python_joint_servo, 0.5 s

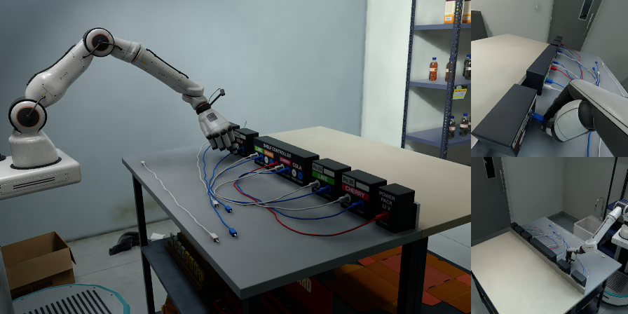R joints 10 43 84 -67 57 122, 756 -256 38, 38 -6 -92, -26 -97 -4, 0, tips 22 54 177, 25 75 179, 9 62 98, -14 57 88, -30 57 79. Torso joints 527. Base. Camera -208 -1604 492, 56 78 -28, 80 -60 -4
arm.servo_j([0.173, 0.745, 1.465, -1.174, 0.991, 2.132])
arm.gripper.move(0.000)
arm.move_thumb(0.022, 0.054, 0.177)
arm.move_index(0.025, 0.075, 0.179)
arm.move_middle(0.009, 0.062, 0.098)
arm.move_ring(-0.014, 0.057, 0.088)
arm.move_little(-0.030, 0.057, 0.079)
torso.move(0.527)
base.move(0.000, 0.000, 0.000)

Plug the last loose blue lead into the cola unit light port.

arm.servo_j([0.172, 0.744, 1.456, -1.170, 0.996, 2.120])
arm.move_thumb(0.023, 0.075, 0.170)
arm.move_index(0.027, 0.053, 0.170)
arm.move_middle(0.009, 0.062, 0.090)
arm.move_ring(-0.014, 0.059, 0.080)
arm.move_little(-0.030, 0.059, 0.073)
